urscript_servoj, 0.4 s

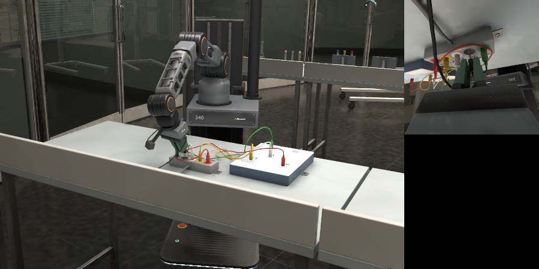R joints 11 62 62 11 84 -162, 563 -64 80, -42 27 -87, -55 -84 0, 11. Torso joints 544. Base. Camera 2110 188 598, -95 -11 -29, -12 99 1
servoj([0.1962, 1.0899, 1.0758, 0.1869, 1.4679, -2.8257])
rq_move(226)
set_torso([0.544])
set_base([0.000, 0.000, 0.0000])

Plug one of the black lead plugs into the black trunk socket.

servoj([0.1960, 1.1114, 1.0676, 0.1873, 1.4558, -2.8280])
rq_move(254)
set_base([0.000, 0.000, 0.0004])
